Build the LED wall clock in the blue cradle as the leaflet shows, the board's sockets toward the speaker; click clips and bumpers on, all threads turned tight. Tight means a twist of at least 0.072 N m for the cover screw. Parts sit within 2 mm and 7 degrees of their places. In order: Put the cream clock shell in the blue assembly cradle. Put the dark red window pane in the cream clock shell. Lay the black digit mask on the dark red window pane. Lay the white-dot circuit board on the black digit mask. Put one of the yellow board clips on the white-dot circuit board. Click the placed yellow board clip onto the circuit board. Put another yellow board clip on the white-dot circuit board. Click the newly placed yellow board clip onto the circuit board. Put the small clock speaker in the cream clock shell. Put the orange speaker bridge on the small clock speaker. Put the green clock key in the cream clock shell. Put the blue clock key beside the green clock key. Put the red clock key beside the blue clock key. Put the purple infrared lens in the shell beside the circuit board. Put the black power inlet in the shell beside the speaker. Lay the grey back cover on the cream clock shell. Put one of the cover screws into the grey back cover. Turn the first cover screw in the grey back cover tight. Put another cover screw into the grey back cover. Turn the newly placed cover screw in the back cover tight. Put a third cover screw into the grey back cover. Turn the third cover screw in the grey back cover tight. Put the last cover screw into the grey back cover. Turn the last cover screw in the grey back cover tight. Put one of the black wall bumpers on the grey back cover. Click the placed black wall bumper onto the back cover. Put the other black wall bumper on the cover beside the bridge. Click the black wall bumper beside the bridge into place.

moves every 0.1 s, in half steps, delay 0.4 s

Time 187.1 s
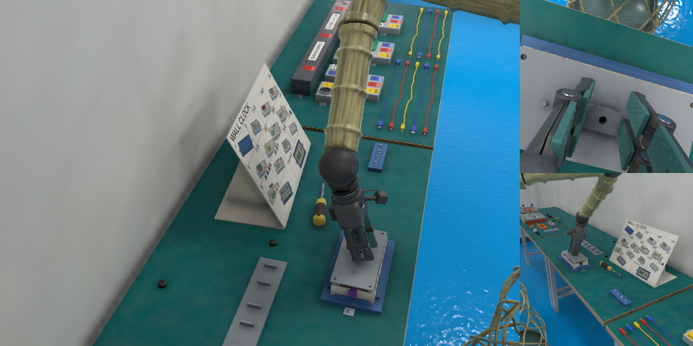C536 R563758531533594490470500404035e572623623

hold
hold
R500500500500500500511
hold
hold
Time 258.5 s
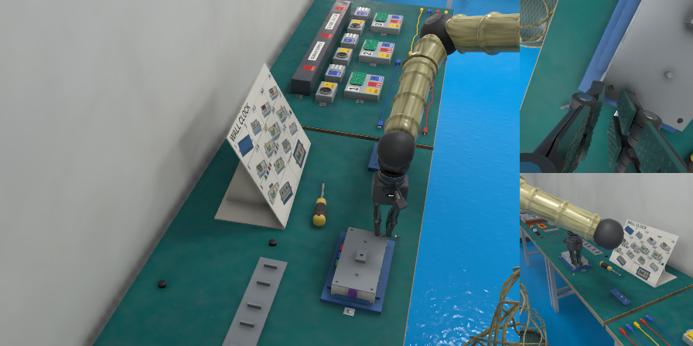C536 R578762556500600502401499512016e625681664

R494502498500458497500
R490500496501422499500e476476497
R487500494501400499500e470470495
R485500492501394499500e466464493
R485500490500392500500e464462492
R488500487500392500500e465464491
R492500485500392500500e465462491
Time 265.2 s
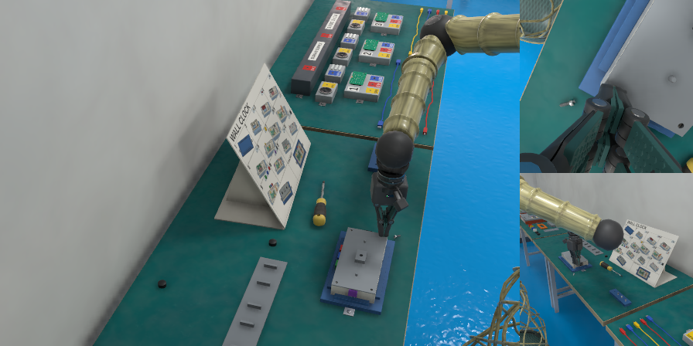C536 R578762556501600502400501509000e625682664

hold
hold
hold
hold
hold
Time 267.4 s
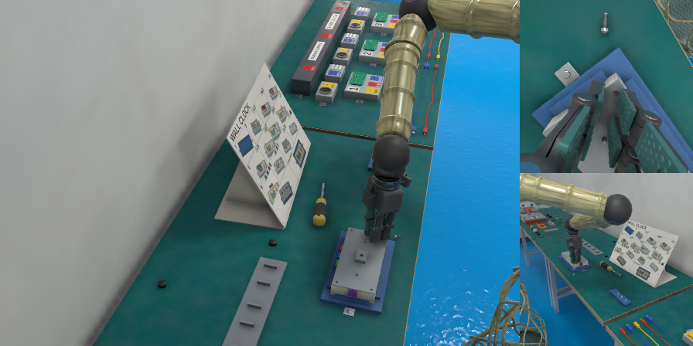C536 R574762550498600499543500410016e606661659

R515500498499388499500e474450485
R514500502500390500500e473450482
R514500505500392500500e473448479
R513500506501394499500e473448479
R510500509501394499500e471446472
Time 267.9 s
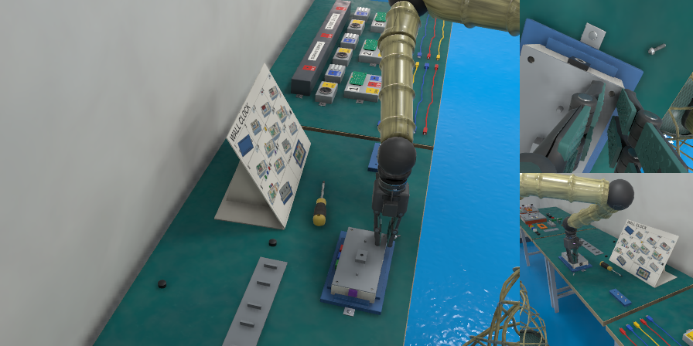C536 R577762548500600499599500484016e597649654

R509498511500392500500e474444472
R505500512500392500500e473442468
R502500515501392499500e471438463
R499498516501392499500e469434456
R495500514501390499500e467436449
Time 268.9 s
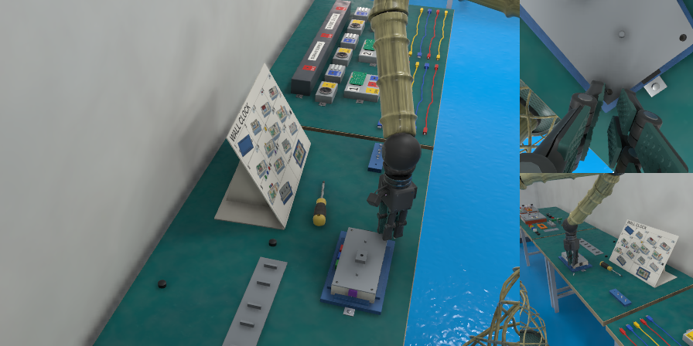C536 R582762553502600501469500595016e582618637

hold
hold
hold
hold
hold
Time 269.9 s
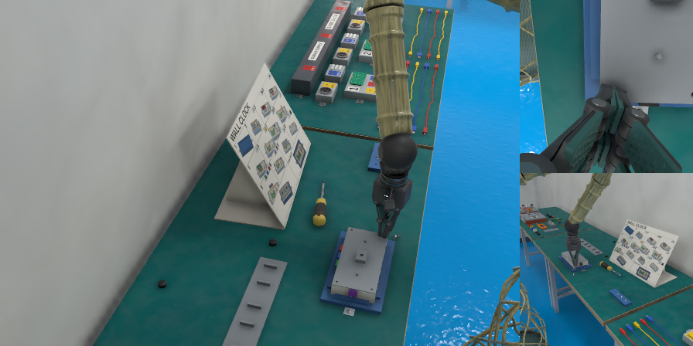C536 R580762556502600502415500553000e577608627

R503500484500610500500e532568548
R502502483500608500500e531564544
R498502485500606503500e531566538
R494500486500608503500
R492500488499608501500e529556528
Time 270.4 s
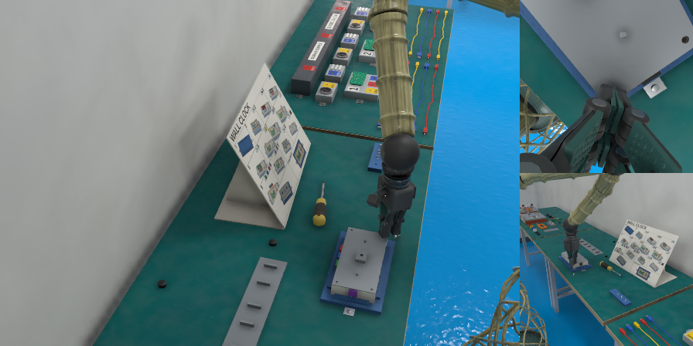C536 R582762553503600501466500594000e584621640

R489500488500606500500e528560525
R487502491500606500500e528560522
R485502492499608501500e528552522
R483500498499610501500e530548521
R483500501500612500500e529550518
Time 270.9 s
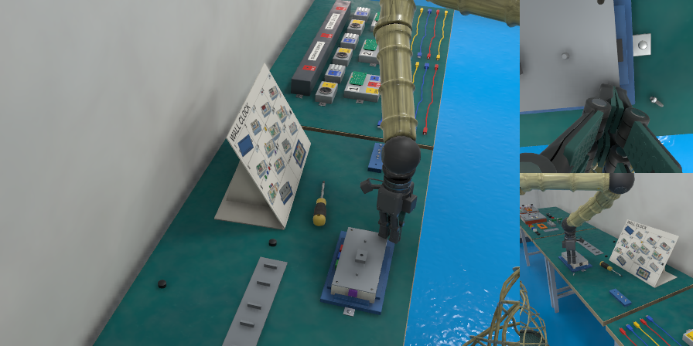C536 R581762549502600499570500571000e592638649

R485500505500612500500e531548517
R486500506499612501500e532546515
R488502511500614503500e534546516
R491502513501614501500e534544516
R495500514500612500500e535542515
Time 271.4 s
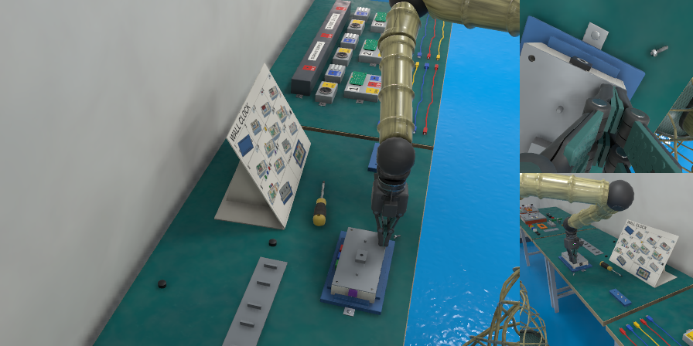C536 R577762548500600498597499476000e599652655

R497502516500612500500e535540515
R499502516499610501500e536538513
R502500515500608503500e536536513
R506502514501608501500e535540509
R511502512500608500500e535538509
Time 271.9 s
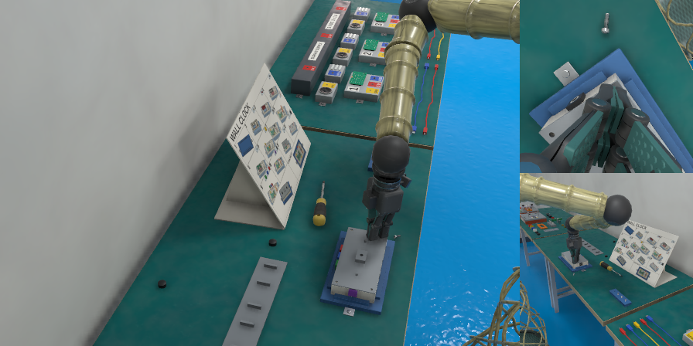C536 R574762551499600500526500403000e608664660

R512502511500608500500e535536509
R515502508501608501500e533538505
R516502503501604501500e530536503
R514502502500600500500e528534501
R510502501500572500500e521526500
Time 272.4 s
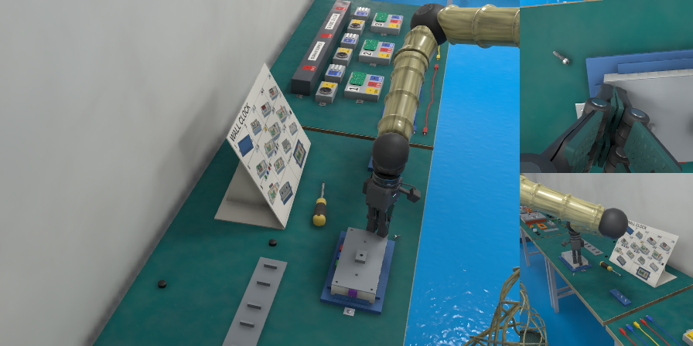C536 R575762555499600502431501428000e618674663

R504502501501532501500
hold
hold
R500502497500498500510
hold
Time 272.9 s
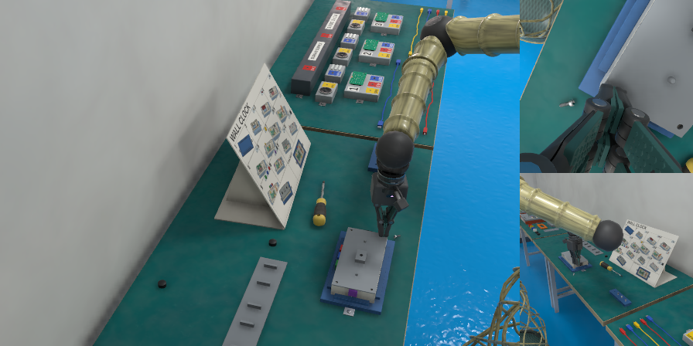C536 R578762556501600502400501509000e626683664

hold
R500504500
hold
hold
hold
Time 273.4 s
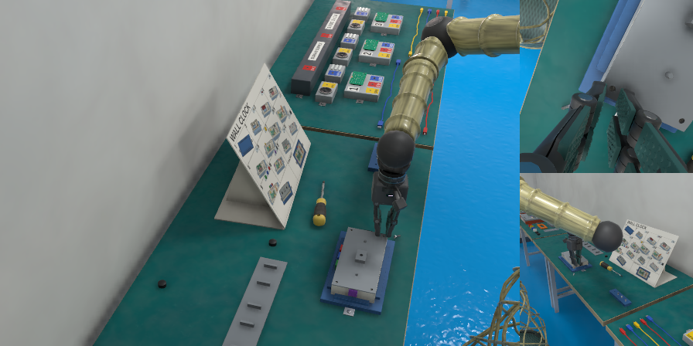C536 R578762556500600502401500513016e626683664

R500498500
R500490500501496499500
R499478499501486499500
R496470499501472499500
R494476500500446500500e486472504
R492486503500422497514e486472504
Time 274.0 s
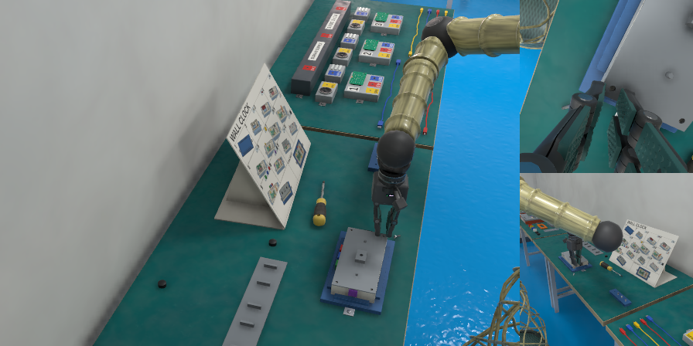C536 R578761556500600502401500513016e626683664

R493494505500408497500e483468501
R495498503500404497500e482464502
R500500500500402497500
R501500499500400497500e480468498
R503500497500400497500
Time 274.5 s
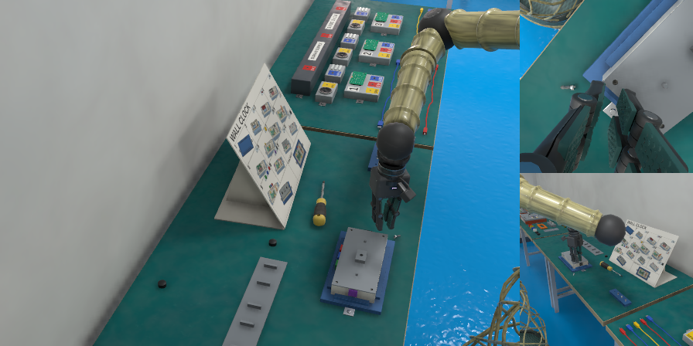C536 R578756557500600502402501482016e623677665

R507500495500402494500e479470497
R508500494501402493500e474470493
R511502494501400490500e468468488
R514502494502400486500e462470482
R517502493503402481500e456472477
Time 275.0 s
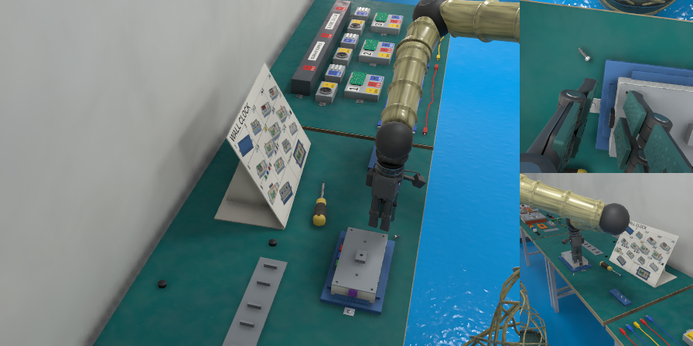C536 R577756557500600502464502407030e618668665

R521502495502402477500e456474474
R521502495499402475500e458472476
R518500495494404473500e459472474
R518500495491404474500e462478471
R517500496488404471500e463478472
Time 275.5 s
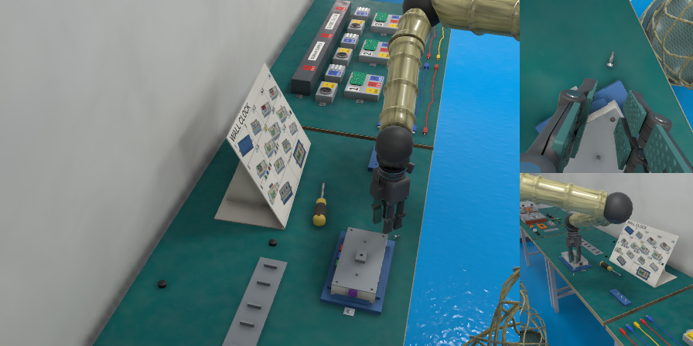C536 R581757556508599507554501416030e609659661

R515498498487404470500e464480471
R514496499484406470500e470482476
R514494502481408467500e475486477
R512494505480410466500e479486484
R509494508477412466500e481486483
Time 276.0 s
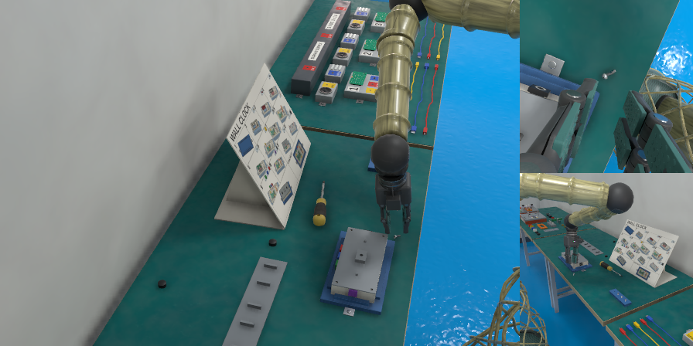C536 R585757555521597514597482483030e598653654

R508494509474414463500e483492483
R505494512472416462500e488498487
R502500513469418462500e488500487
R498510514468418461500e486506485
R495516514467422459500e488516484
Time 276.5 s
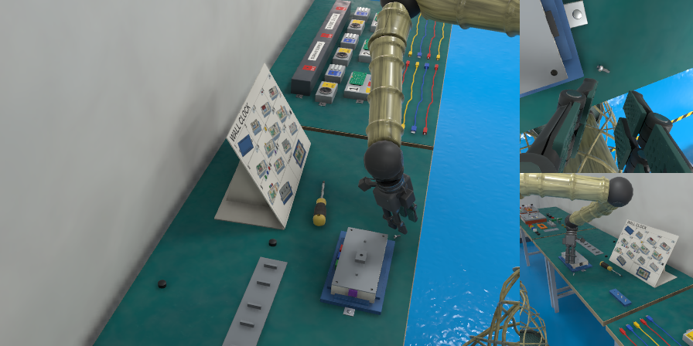C536 R589756556534591522565460565030e591648648

R494520513467426459500e488518484
R495522509471442469500e489516485
R496526504480462480500e492520488
R497524503491480489500e495520490
R500522500
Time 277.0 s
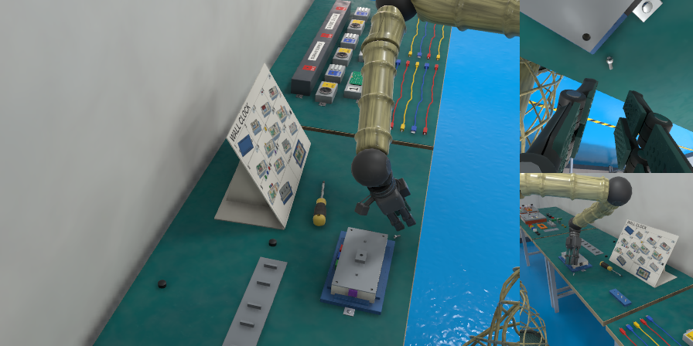C536 R589757560548583530478479595030e588650644

R500518500
R501514499
hold
R500502500
hold
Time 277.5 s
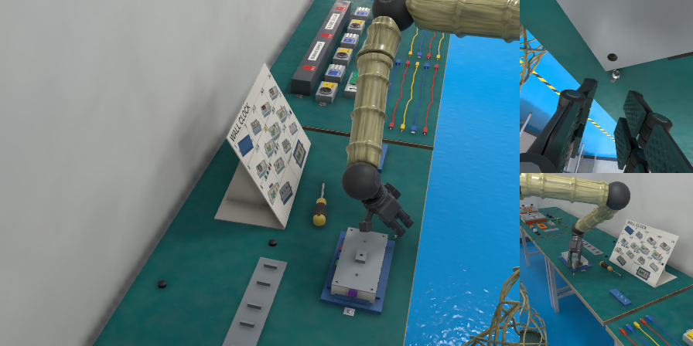C536 R588763561552579533446500584030e586654641

hold
R501504501500500500488
R503508503
R504512504500502500500
R505514507
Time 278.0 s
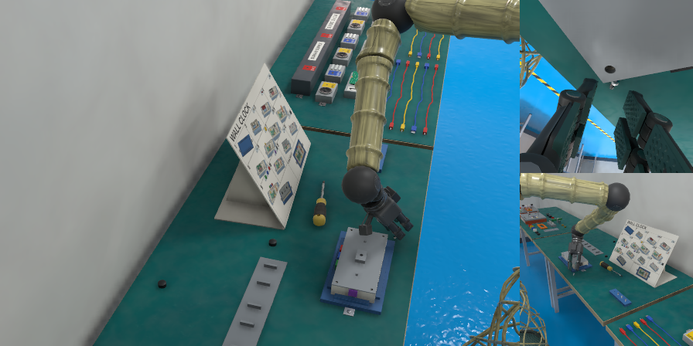C536 R588765562552579533447500585030e586655641

R506514505
R504510504
R503508500e504508504
hold
R501502501
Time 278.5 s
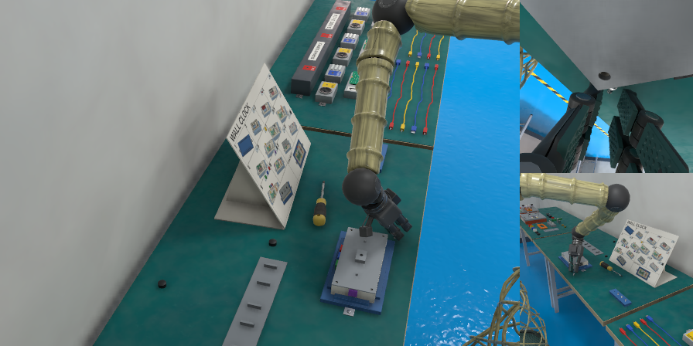C536 R589768563552579532447500585018e586656641

hold
R501500499500500500482
hold
hold
R500500500
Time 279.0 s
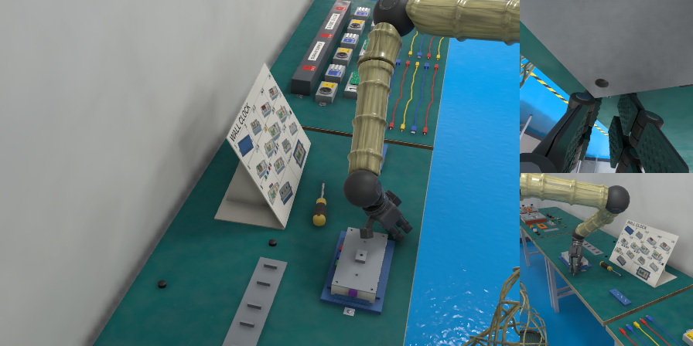C536 R590770563552579532447500585018e587658641

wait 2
R500492500
R500480500
R499460499e503480508
R500446497e505470512
R500438500e506466514
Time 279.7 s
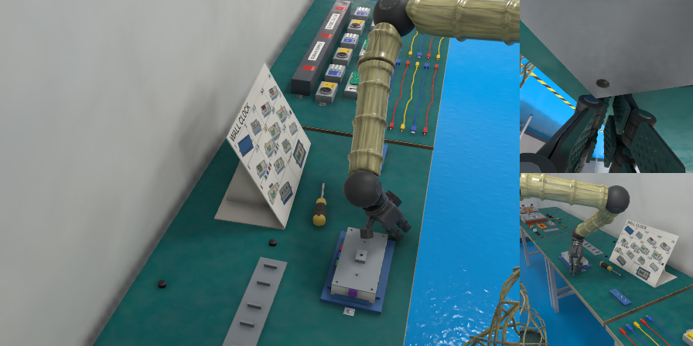C536 R590770563552579532447500585008e587658641

R500436500500502500500e508462515
R503444497500514506500e517466523
R504456496503528511500e524472530
R502474494512550516500e526482528
R501490490521572521500e527492527
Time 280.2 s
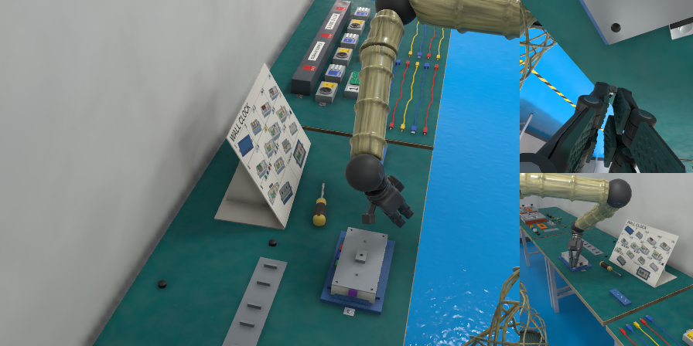C536 R590757563552579532447500585008e588651644

R492500485528584522500e524500524
R479502481530590521500e518502516
R466502481529592515500e513502512
R459502483529592512500e509498508
R455504484529594510500e507496507
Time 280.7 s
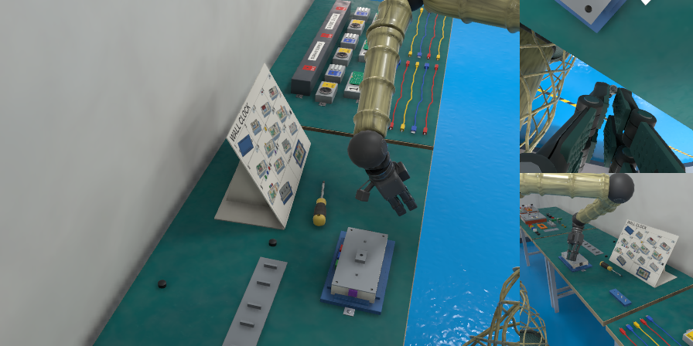C536 R590749562551583521482487598008e594645651

R454504486527594506500e509500508
R450504487526594501500e509502508
R447504490525594499500e507500507
R447504493527594494500e506500505
R447506496525594490500e507502507
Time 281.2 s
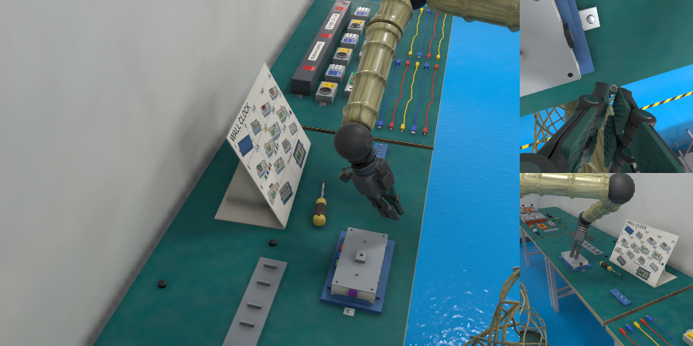C536 R580750556548588500569462562008e597644654

R449506500523594486500e507500507
R449504503522592482500e506498505
R452506506520592478500e507498507
R455506508521592473500e507498507
R461506511521590470500e510500509
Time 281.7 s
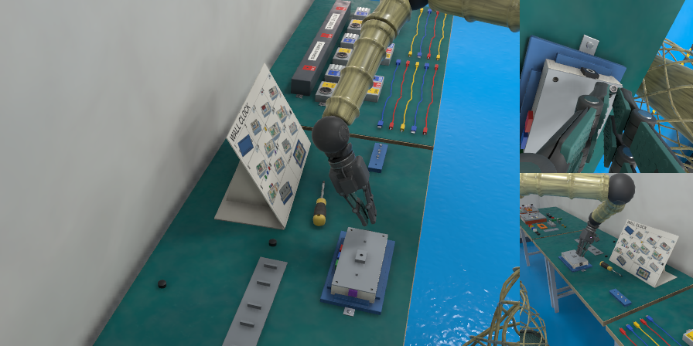C536 R567751555545588482587453485008e599645656

R470506513519590466500e513502512
R484508515518588462500e519502514
R495508517516586458500e524500518
R504510517516584455500e525496520
R511510515516582452500e525498520
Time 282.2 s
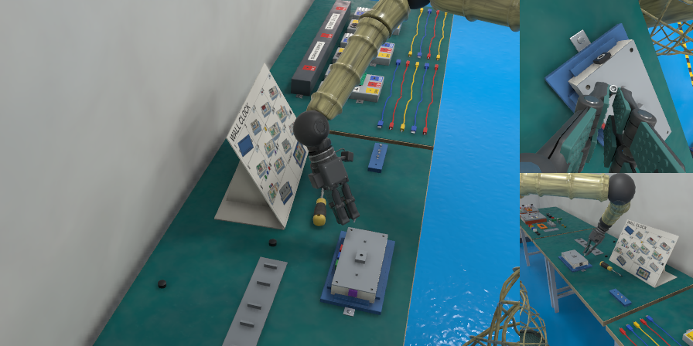C536 R554753557540583461522450416008e600645657

R512506513516578450500
R512512511516572450500
R509514508513552461500
R507516504510532477500
R504518501506514490500e499508499
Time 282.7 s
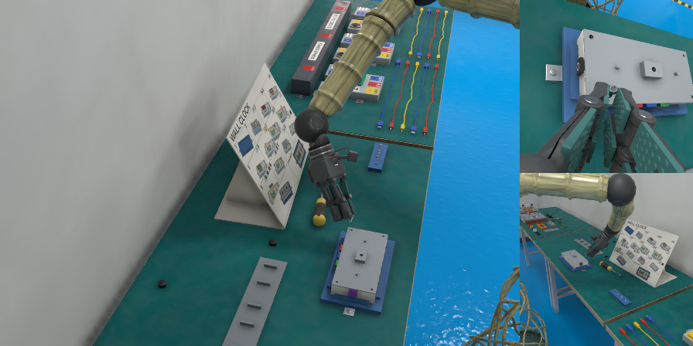C536 R554755561535575444437475427008e606644661

R501518501503504497500
R500514500
R499508499500500500500
hold
hold
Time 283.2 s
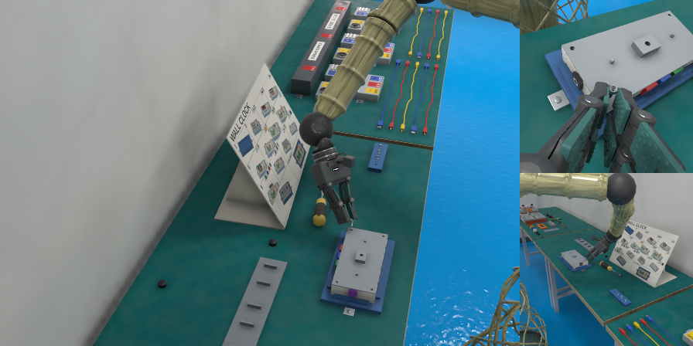C536 R556760563533572439412500453008e607643662

hold
hold
R501500499
R503502497
R501504499
R501506499
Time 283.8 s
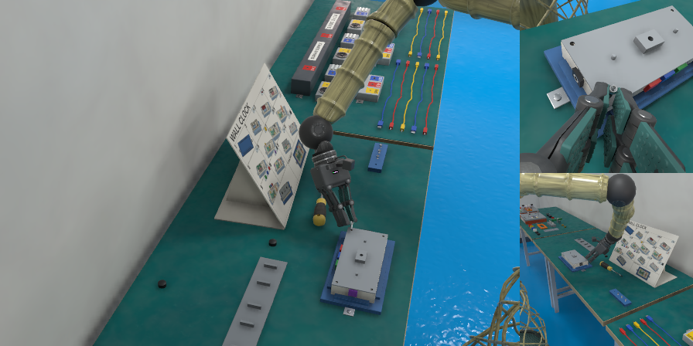C536 R555761563533572439412500453008e606645662

hold
R501502499
hold
hold
hold
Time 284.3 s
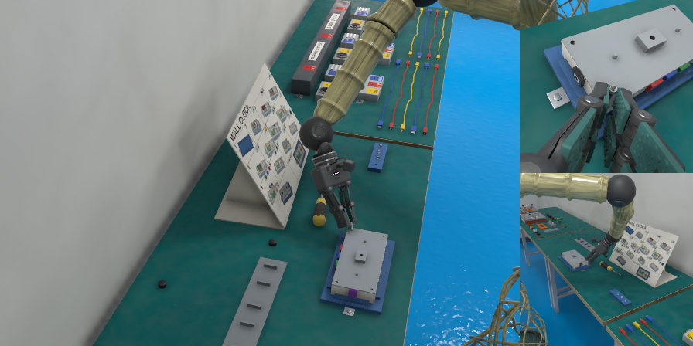C536 R556762563533572439412500453008e606645662

hold
R500500500
hold
R500502500
hold
R499504499
R499504499
hold
R501502499
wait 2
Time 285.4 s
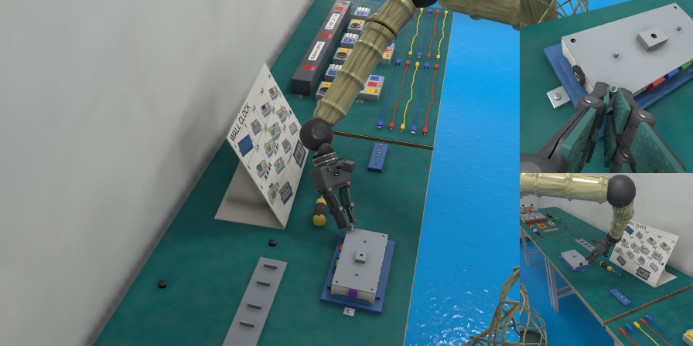C536 R556763563533572439412500453008e606646661

hold
hold
hold
hold
R500498497
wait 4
R500502500
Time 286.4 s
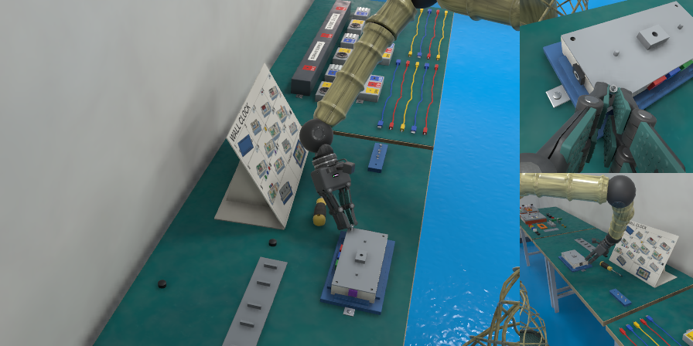C536 R556764563533572439412500453008e606646661

hold
R501502499
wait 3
R500500500500500500510
hold
hold
